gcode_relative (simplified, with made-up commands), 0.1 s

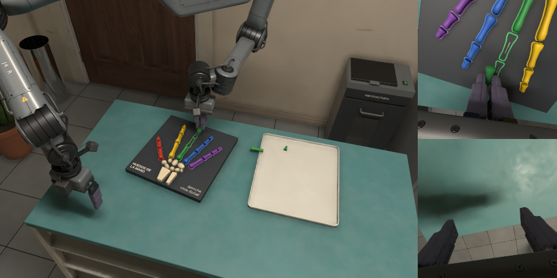R 301 -523 94, 0 0 -100, 70 72 0, 94. L 150 -85 71, 1 1 -100, -67 -74 -1, 9. Base. Camera 948 -439 892, -63 30 -72, 43 90 0

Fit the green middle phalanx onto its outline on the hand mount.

T2 G91 G1 X-3.0 Y-2.6 Z-3.9 A-0.2 B-0.1 C-2.7 S0.0
